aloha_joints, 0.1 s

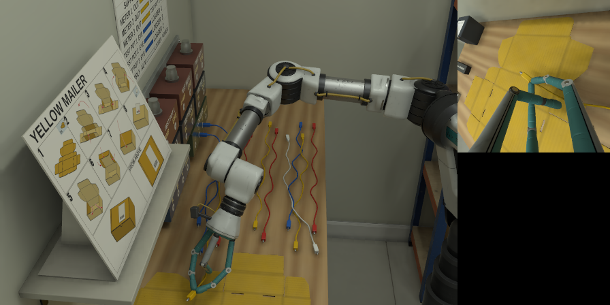R joints 104 32 -109 83 -100 39 7, 756 -3 53, 54 34 -77, -43 -67 -60, 30, tips 0 53 154, 4 -3 196, -6 -3 197. Torso joints 258. Base. Camera 891 946 1038, -20 -82 -53, -97 25 -3
[1.819, 0.559, -1.894, 1.455, -1.737, 0.682, 0.127, 0.17, 0.000, 0.053, 0.154, 0.004, -0.003, 0.196, -0.006, -0.003, 0.197, 0.258, 0.000, 0.000, 0.000]

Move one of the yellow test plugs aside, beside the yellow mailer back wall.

[1.778, 0.550, -1.918, 1.450, -1.768, 0.629, 0.128, 0.23, 0.000, 0.053, 0.155, -0.016, -0.005, 0.188, 0.010, -0.006, 0.191, 0.257, 0.000, 0.000, 0.000]
